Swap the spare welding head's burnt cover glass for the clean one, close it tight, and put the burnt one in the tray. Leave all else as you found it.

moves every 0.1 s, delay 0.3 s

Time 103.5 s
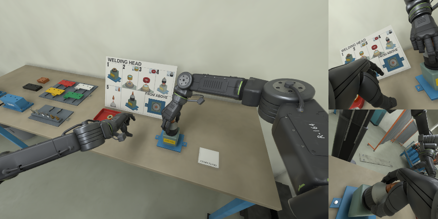C546 R511615343500600500429500430048t512508604i520569605m506568606r492534555l482533550e578553313 L469611338534591524494528404039t513496604i513425605m506464562r492466556l482467550e388575264 E494545

R501500499501550500500r500500497
R501500499501565500500t502519497i499490499m500490498l501500498e538474483
R501500499500570501500i499489499r500500498
R500499498500560502500r500500498l500500498
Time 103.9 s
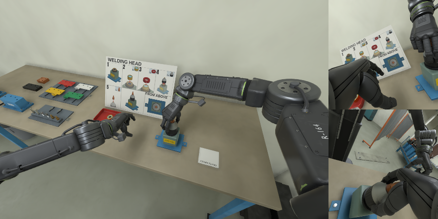C546 R511615343501600500420500441046t512510605i520568605m505568605r492534554l482533548e581552312 L469611338534591524494528404039t513496604i513425605m506464562r492466556l482467550e388575264 E494545

R500499498500546502500r500500498l500500498e498455495
R499499498500535502500
R500499498500531501500r500500498l500501498e472449501
R500500497499531500500e481470501
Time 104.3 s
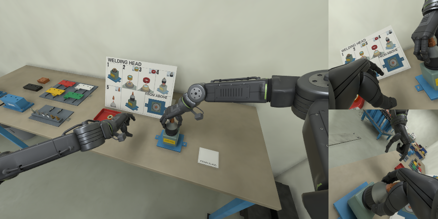C546 R511616344502600500400502509045t512510604i520568605m505568605r492534551l483533546e591543307 L469611338534591524494528404039t513496604i513425605m506464562r492466556l482467550e388575265 E494545

R500500496499539499500e505509500
R500500497499551500500i499491499r499501499l500501499e514535502
R501499500501563500500t506519498
R501499500503570501500
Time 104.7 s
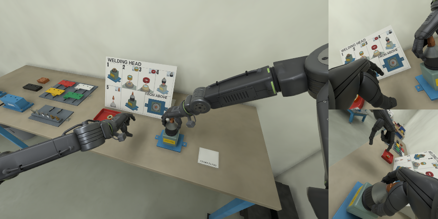C546 R511616343500600500411500545045t512510604i520567605m505567605r492534549l482534544e586528307 L469611338534591524494528404039t513496604i513425605m506464562r492466556l482467550e388575265 E494545

R500499500502574500500e466517518
R499499499501575500500t505518497i498489499r500501499e444496520
R499500499501575499500e426476518
R499500499501575498500e416465511
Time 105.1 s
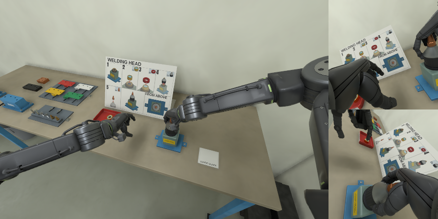C546 R511616343501600498453502589045t511511604i521568605m505568605r491534548l482535543e588537308 L469611338534591524494528404039t513496604i513425605m506464562r492466556l482467550e388575264 E494545

R500499498501575498500e412464503
R500499498500574498500e415469495
R499498498500558498500e435480493
R499498499500536499500
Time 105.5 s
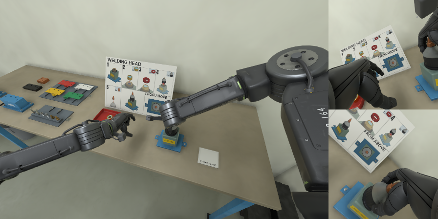C546 R511616343499600499534502594045t512510604i520568605m505568605r491535547l482535543e569533314 L469611338534591524494528404039t513496604i513425605m506464562r492466556l482467550e388575265 E494545

hold
hold
hold
hold
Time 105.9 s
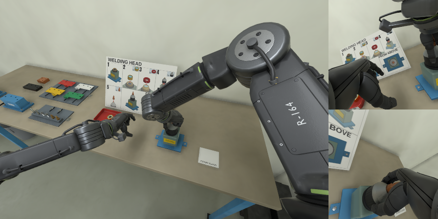C546 R512616343500600500586500551045t512510604i520568606m505568605r491535547l482535543e548525312 L469611338534591524494528404039t513496604i513425605m506464562r492466556l482467550e389575265 E494545

R499499499500498500500t502513499i499493499m500494499
R500499499500496500500t501503500i500498500m500498500
R500499499500495500500t500499500i500501500m500501500
R500499499499494500500t500499500i500501500m500501500
R500499499499492500500t500498500i500502500m500502500
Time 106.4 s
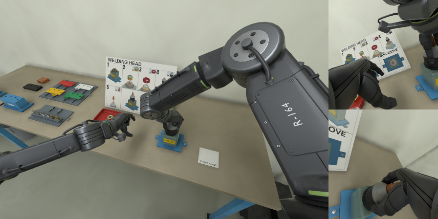C546 R511616343500600500588500548045t512510604i519568606m505568605r491535547l482535543e546525312 L469611338534591524494528404039t513496604i513425605m506464562r492466556l482467550e388575265 E494545

R500499498499487500500t500498500i500502500m500502500
R501500498500469500500t500495500i500505500m501505500r500500501l500500501
R501500498500450500500t501497500i500503500m501505499r500500503l501498502e536499501
R501500498500435500500r500499503l500499504e555503501
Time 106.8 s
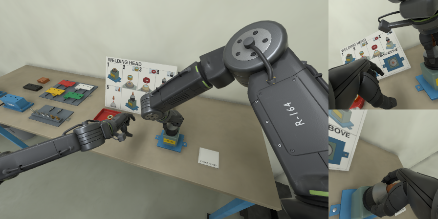C546 R511616343500600500584500554050t512508604i519570606m504570606r491535547l482535543e547524312 L469611338534591524494528404039t513496604i513425605m506464562r492466556l482467550e388575265 E494545

R501499498500429500500m500501500r500499505l500499503e574518501
R501499498500426501500m500499500r500499504e584532497
R501499498500426501500r500499504l500500501e588543491
R502499499500426501500r500500502l500500501e579535484
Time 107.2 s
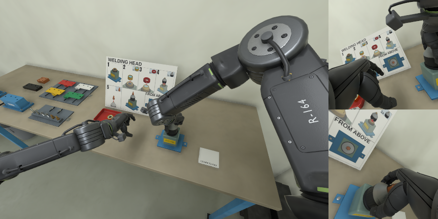C546 R512616343500600500552500585058t513504605i519574606m505575605r492535550l482533545e556523312 L469611338534591524494528404039t513496604i513425605m506464562r492466556l482467550e389575265 E494545

R503499499501428501500r500500502l500500501e561528482
R503499500501437502500l500500501e539514485
R501499500501448502500l500500501
R501499500501457502500l500500501
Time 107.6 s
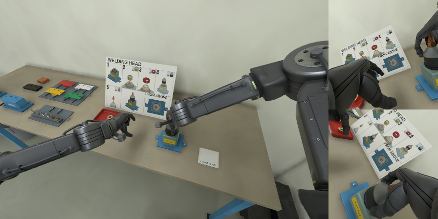C546 R511616343501600498472502596057t513504604i519574606m505574605r492534554l482533547e581533310 L469611338534591524494528404039t513496604i513425605m506464562r492466556l482467550e388575264 E494545

R500498501501461502500l501500501e497493500
R500498502501460501500l501500501e507520500
R500498502500458501500
R501499500500455501500l500500501
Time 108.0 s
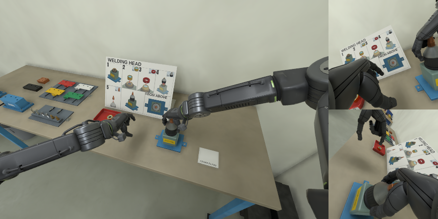C546 R511616342502600499420502560057t513504604i519574606m505574605r492534556l482533549e590534306 L469611338534591524494528404039t513496604i513425605m506464562r492466556l482467550e388575265 E494545

R501499498499447502500
R500499498499438502500e480538511
R499499498499431502500
R498499498499428502500e449518520
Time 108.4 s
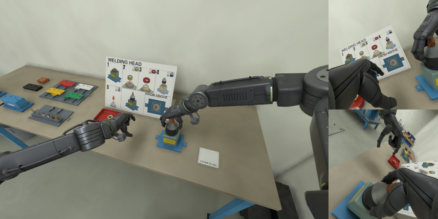C546 R511616344502600500402502518057t513504604i519574606m505574605r492534556l482533549e593542306 L469611338534591524494528404039t513496604i513425605m506464562r492466556l482467550e388575265 E494545

R498498498500444501500
R499498498500467501500
hold
hold
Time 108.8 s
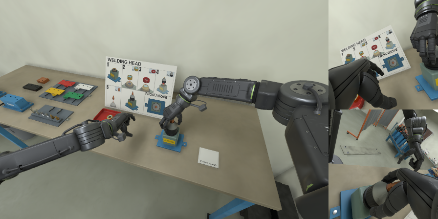C546 R512616343501600500414500449057t513504604i519574606m505574605r492534556l482533550e584553311 L469611338534591524494528404039t513496604i513425605m506464562r492466556l482467550e388575265 E494545

R501500499500499499500
hold
hold
hold
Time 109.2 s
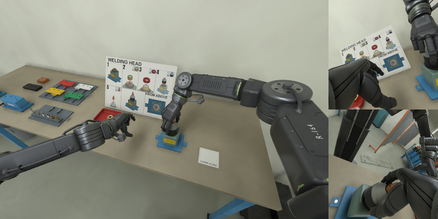C546 R511616343499600500432499427057t513504604i519574606m505574605r492534556l482533550e577554313 L469611338534591524494528404039t513496604i513425605m506464562r492466556l482467550e388575264 E494545

R501499499501501500500t500505500i501497500m500495500
R501499499501503500500i501496500
R501499499501504500500t500505500i500496500m500495500
R501499498500505500500t500505500i500496500m500495500
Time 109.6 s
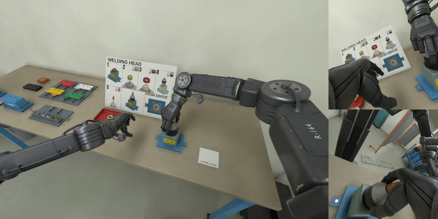C546 R511616343500600499432500426057t513504604i519574606m505574605r492534556l482533550e577554313 L469611338534591524494528404039t513496604i513425605m506464562r492466556l482467550e388575264 E494545

R501499498500505500500t500499500i500495500m500495500
R501500498500505500500m500501500
R501500499500507500500t501507500i500499500m500498500r500500499e502497500
R501500499500512500500t501515499i499496500m500495499r500500497l500500498
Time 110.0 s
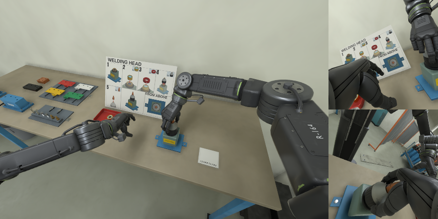C546 R511616343500600500430500429049t513508605i520570606m505569605r492534556l482533550e578554313 L469611338534591524494528404039t513496604i513425605m506464562r492466556l482467550e388575264 E494545

R501500500500530500500t501520497i499492499m500491498
R501500499500550500500i499491499m500491498l501500498e535487487
R501500499501565500500t501519497i499489498m500489497r500500498l501501498
R500499499501570500500m499489498r500500498
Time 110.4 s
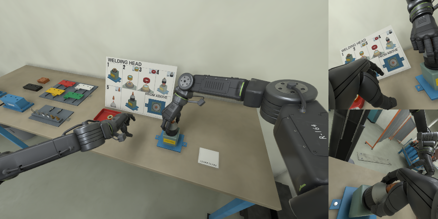C546 R511616343500600500424500435047t512509605i520568606m505569605r492534555l482533550e580553312 L469611338534591524494528404039t513496604i513425605m506464562r492466556l482467550e388575264 E494545

R500499499500560502500r500500498l500500498e513457490
R500499499500548503500r500500498l500500498
R500499499500537502500e483449499
R500499498500533501500i498491499m500490498r500500498l500500498e478455500
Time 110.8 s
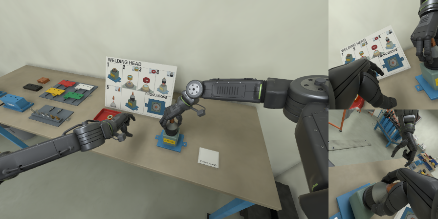C546 R511616344503600501400503491045t512510604i521568605m506568605r492534552l482534547e590547308 L469611338534591524494528404039t513496604i513425605m506464562r492466556l482467550e388575265 E494545

R500500496499534500500e492484500
R500500497499544500500e509518500
R501500499500555500500r500501499l500501499
R501499501502566501500t506518498
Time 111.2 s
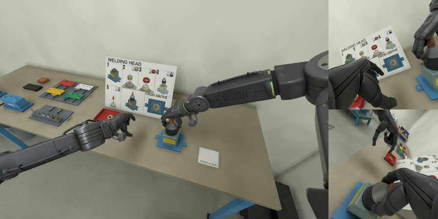C546 R511616344501600500408501539045t513510604i520567605m505568605r492534550l482534545e588531307 L469611338534591524494528404039t513496604i513425605m506464562r492466556l482467550e388575265 E494545

R501498501502572501500e480528514
R500499500502574500500e459510519
R500499499501575500500t502518497i499490499r500501499e439488520
R499499498501575499500e423473517
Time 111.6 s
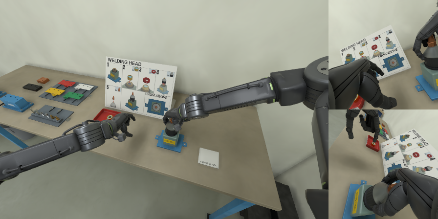C546 R511616343501600498441502581045t511510604i520568605m505569605r492534548l482534543e590537307 L469611338534591524494528404039t513496604i513425605m506464562r492466556l482467550e388575264 E494545

R500499498501575498500e415465510
R500499498500575498500e415467502
R500498498500571498500e423475496
R500498498500552499500e446485495
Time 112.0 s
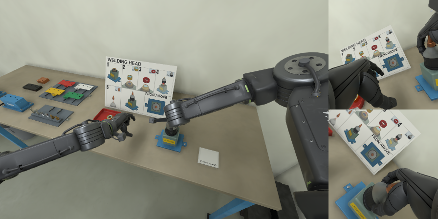C546 R511616343498600499520502598045t512510604i520568605m505568605r492535548l482535543e574536313 L469611338534591524494528404039t513496604i513425605m506464562r492466556l482467550e388575265 E494545

R500498498500529499500
hold
hold
hold
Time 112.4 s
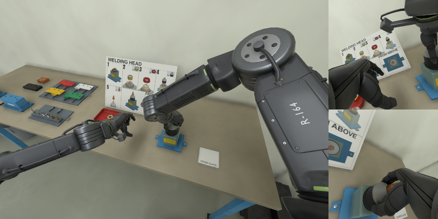C546 R512616343499600500583501556045t512510604i520568605m505568605r492535547l482535543e551527313 L469611338534591524494528404039t513496604i513425605m506464562r492466556l482467550e389575265 E494545

hold
hold
R500499498500499500500t502514498i499492499m500492498r500501499
R500499498500497500500t501505500i500497500m500497500r500501500e496496498
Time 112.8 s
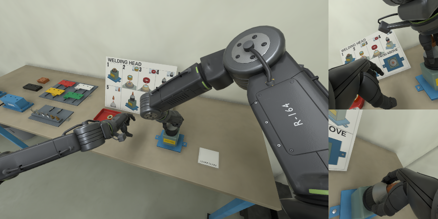C546 R511616343500600500588500548045t512510604i520568605m505568605r492535547l482535543e547526312 L469611338534591524494528404039t513496604i513425605m506464562r492466556l482467550e388575264 E494545

R500499499500495500500t500499500i500501500m500501500r500499500e496493497
R500499499500494500500t500499500i500501500m500501500r500499500e497495498
R500499499500492500500t499498500i500502500m500502500
R501499499500487500500t499497500i500502500m500502500
R501499499500472500500t500495500i500504500m500504500r500500501l500500501
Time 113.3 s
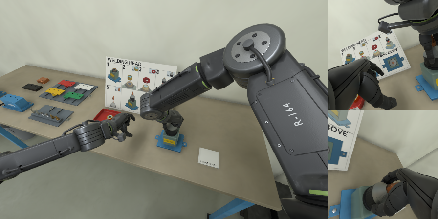C546 R511616343500600500587500550047t512509604i520569605m505569605r492536547l482535543e547525312 L469611338534591524494528404039t513496604i513425605m506464562r492466556l482467550e388575264 E494545

R501500499500455500500r500499503l500499503e530495500
R501500498500442500500t501498500m500502500r499501504e545500501
R501500498500436501500r500499505l501499504e561510501
R501499498500434501500l501499503e576523499
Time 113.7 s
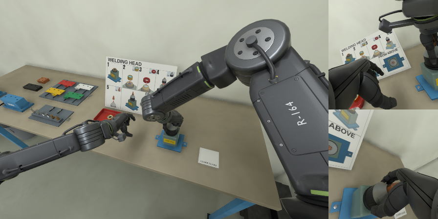C546 R511616343500600500578500562053t512506604i520572605m505572605r492535547l482535543e548523311 L469611338534591524494528404039t513496604i513425605m506464562r492466556l482467550e389575264 E494545

R501499498500434501500r500500503l500499503e583537495
R502499499501434501500r500500502e580538489
R503499500501435501500e567533485
R503499500501436501500r500500501e551523484
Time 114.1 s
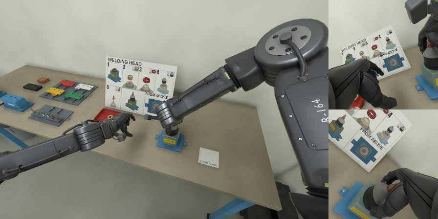C546 R511616343500600499522501597058t513504604i520574605m505574605r492534553l482533548e565525312 L469611338534591524494528404039t513496604i513425605m506464562r492466556l482467550e388575265 E494545

R502499499500438501500r500500501l501500501e533512487
R501500499500444502500
R501498501501451502500e503494497
R500497503501456503500e506513499
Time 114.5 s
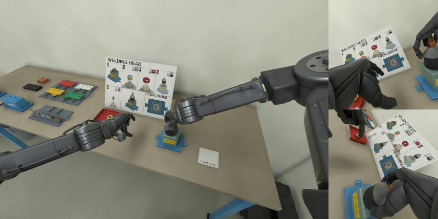C546 R511616343502600499451502587058t513504604i520574605m505574605r492534555l482533549e587535308 L469611338534591524494528404039t513496604i513425605m506464562r492466556l482467550e388575264 E494545

R499498503501454502500e511541500
R500499501500447502500
R501499499500439502500
R501499498499435502500
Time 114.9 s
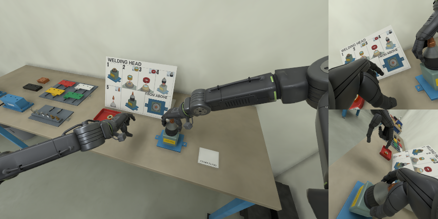C546 R512616343502600500411502545058t513504604i520574605m505574605r492534555l482533550e591535306 L469611338534591524494528404039t513496604i513425605m506464562r492466556l482467550e388575265 E494545

R499498497499434502500e463526517
R498499498499434501500e452512519
R498498498500446501500e455503517
R499498499500466501500
